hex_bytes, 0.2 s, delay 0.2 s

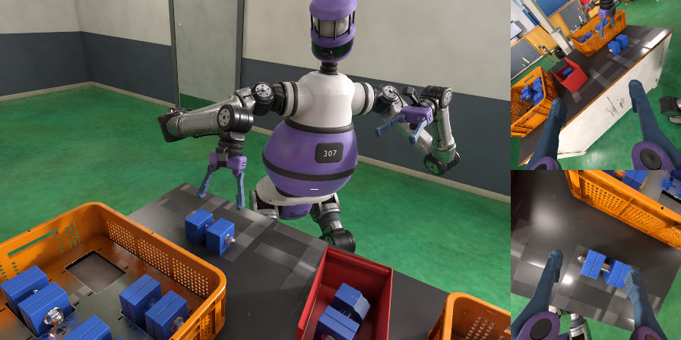R -62 450 658, -13 94 -32, -92 0 38, 100. L 441 318 853, -72 46 -52, -51 17 85, 100. Camera 622, 3 48 88, 100 -6 0

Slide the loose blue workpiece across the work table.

78A99D8B67CE7EE880000800800800800800800000
